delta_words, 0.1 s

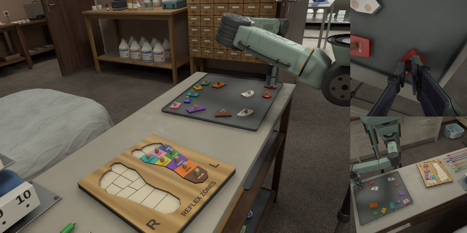R 415 468 1148, 0 100 0, 12 0 99, 10. Base. Camera 503, -3 47 88, 100 7 0

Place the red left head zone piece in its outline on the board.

R left 1 up 8 near 1 tipaway 0 close 10 B500500500
